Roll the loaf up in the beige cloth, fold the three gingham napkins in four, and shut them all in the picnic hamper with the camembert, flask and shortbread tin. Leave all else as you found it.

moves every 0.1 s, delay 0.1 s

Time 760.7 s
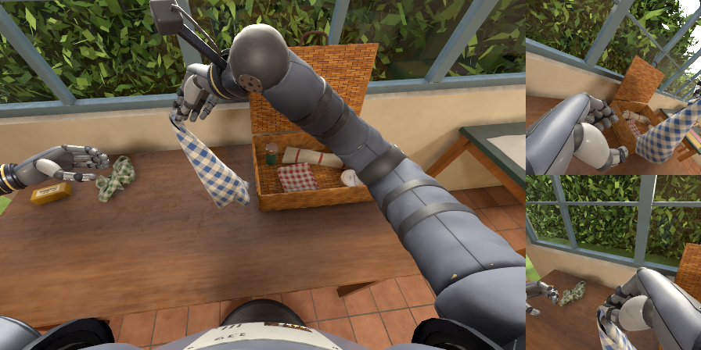C552 R460560336436576491476491597000t515541625i523550626m504548626r488547622l472549609e560577315 L400594328595531494494500400041t515481624i521425626m504426625r487426622l472424609e364562231 E500552

R494499498499501504500
R494499498500502504500
R494499498500502503500
R496500499499501502500
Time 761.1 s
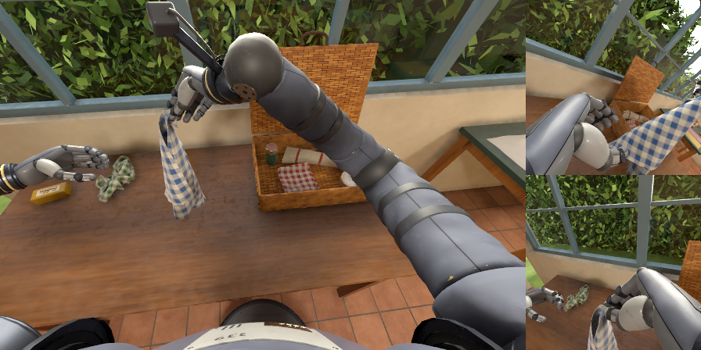C552 R457560335431572492479491597000t516541625i523550626m504548626r488547622l472549609e558579314 L400594328595531494494500400041t515481624i521425626m504426625r487426622l472424609e364562231 E500552

hold
R500500500
hold
hold
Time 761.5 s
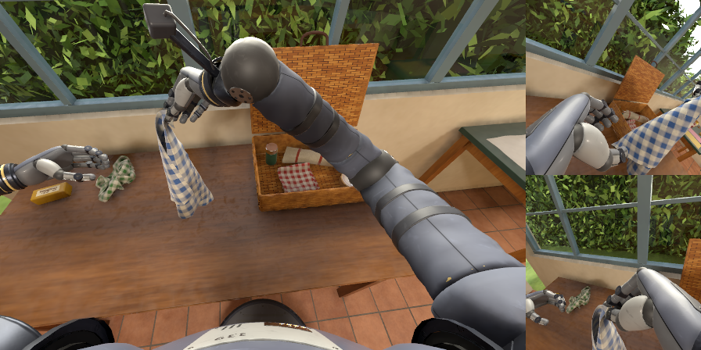C552 R455560335430571492480491598000t516541625i523550626m504548626r488547622l472549609e557580314 L400594328595531494494500400041t515481624i521425626m504426625r487426622l472424609e364562231 E500552

hold
hold
hold
hold
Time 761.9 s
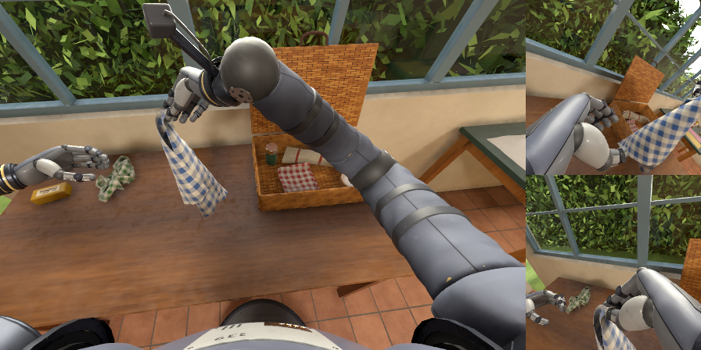C552 R455559335430571492480491598000t516541625i523550626m504548626r488547622l472549609e557580314 L400594328595531494494500400041t515481624i521425626m504426625r487426622l472424609e364562231 E500552

hold
hold
hold
hold
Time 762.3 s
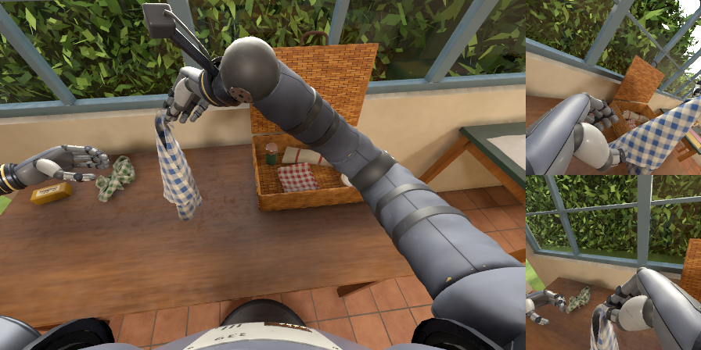C552 R455559335430571492480491598000t516541625i523550626m504548626r488547622l472549609e557580314 L400594328595531494494500400041t515481624i521425626m504426625r487426622l472424609e364562231 E500552

hold
hold
hold
L500498500500501501500
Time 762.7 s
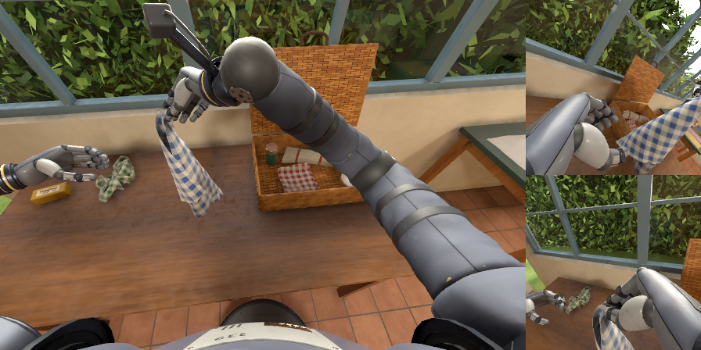C552 R455559335430571492480491598000t516541625i523550626m504548626r488547622l472549609e557580314 L400594328595531494494500400041t515481624i521425626m504426625r487426622l472424609e364562231 E500552

L500497501500501502500
L500496501500501503500
L501495501501502504500e499493504
L502494502501503505500e499490506
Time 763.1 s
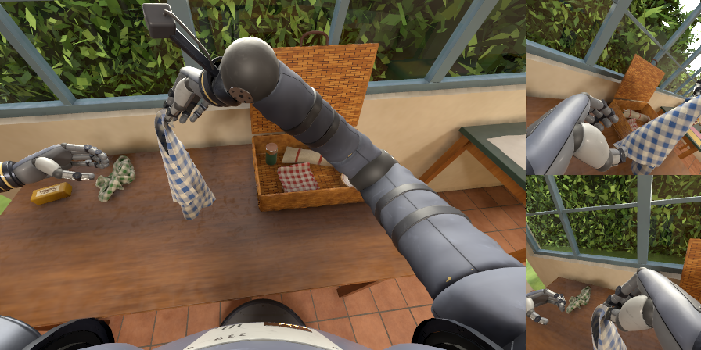C552 R455559335430571492480491598000t516541625i523550626m504548626r488547622l472549609e557580314 L399593328594533493493500400041t515481624i521425626m504426625r487426622l472424609e364562231 E500552

L503493503500503505500e499490507
L503492504500504505500e499490508
L505491504501505506500e499490510
L507491505501506507500
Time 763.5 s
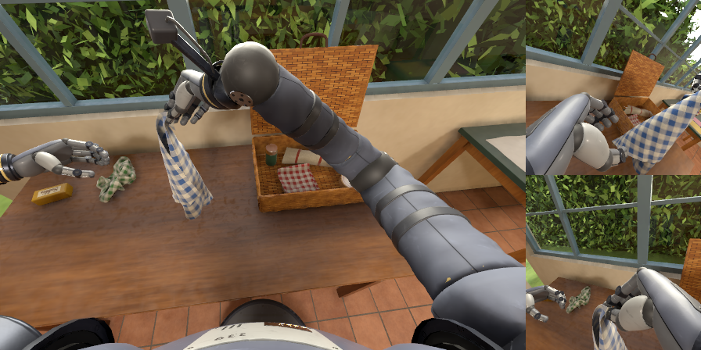C552 R455561335430571492480491598000t516541625i523550626m504548626r488547622l472549609e557581314 L400591330591540489488500401041t515481624i521425626m504426625r487426622l472424609e363559234 E500552

L509490506501506507500
L510491507501507507500e500491514
L513491508501508507500
L516492509501508507500
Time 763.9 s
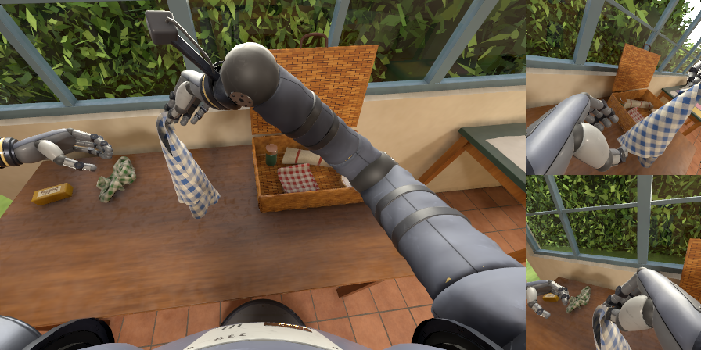C552 R455560335430571492480491598000t516541625i523550626m504548626r488547622l472549609e557580314 L403588332585549481479500402041t515481624i521425626m504426625r487426622l472424609e363554240 E500552

L519492510502508507500
L522494509502509506500
L524495509502510505500
L526497509501510505500
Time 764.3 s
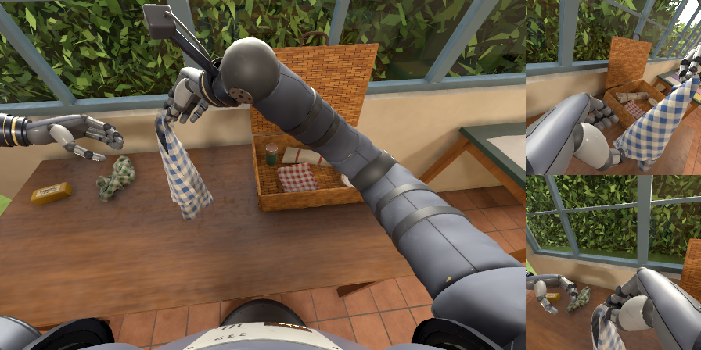C552 R455560335430571492480491598000t516541625i523550626m504548626r488547622l472549609e557580314 L411584335576558472466499406041t515481624i521425626m504426625r487426622l472424609e364546248 E500552

L528498510501510504500
L529499509502510502500
L529500508502510501500
L529501506502509500500
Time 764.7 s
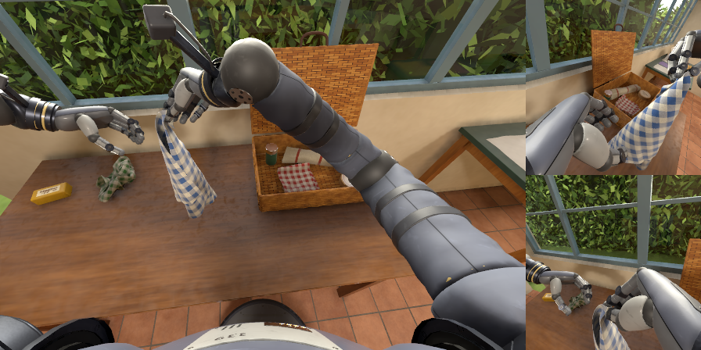C552 R455560335430571492480491598000t516541625i523550626m504548626r488547622l472549609e557580314 L421583339569563463454499411041t515481624i521425626m504426625r487426622l472424609e367539260 E500552

L529502505502508499500
L528503505502507498500
L525505504502506496500
L522506503502505495500
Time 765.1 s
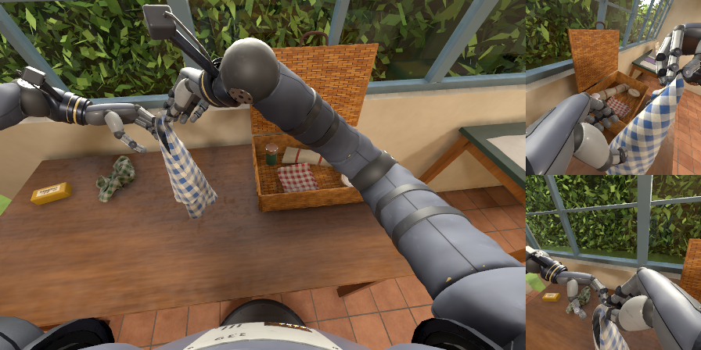C552 R455560335430571492480491598000t516541625i523550626m504548626r488547622l472549609e557580314 L435584341563563456441502419041t515481624i521425626m504426625r487426622l472424609e371538270 E500552

L518506502502503494500
L515506502501501493500
L511508501500500493500
L506509500500498493500
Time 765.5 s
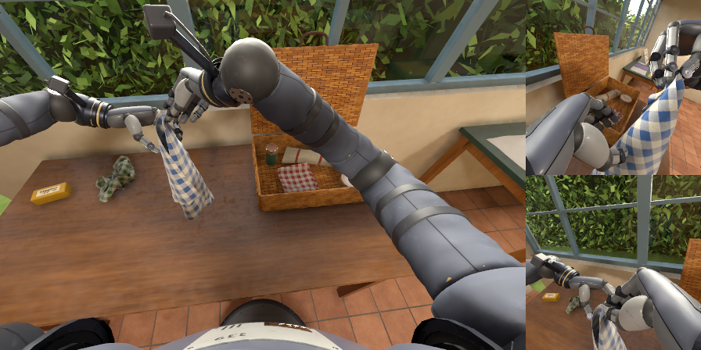C552 R455560335430571492480491598000t516541625i523550626m504548626r488547622l472549609e557580314 L443587342566559453437509423041t515481624i521425626m504426625r487426622l472424609e372546274 E500552

L501511500500497492500
L496513499499495492500e499575482
L492515498498494492500e514618474
L483519497497490492500e541654470
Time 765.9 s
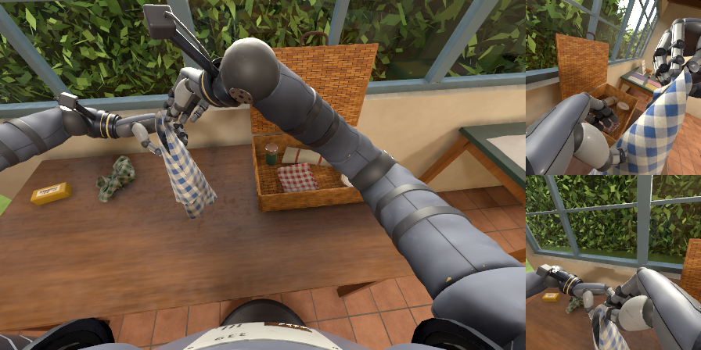C552 R455560335430571492480491598000t516541625i523550626m504548626r488547622l472549609e557580314 L445591343572552455440515421041t515481624i521425626m504426625r487426622l472424609e372557273 E500552

L468526497495484490500e549651461
L449537496492476489500e548639448
L430547492489470488500e544623436
L419556487487466489500e540604429
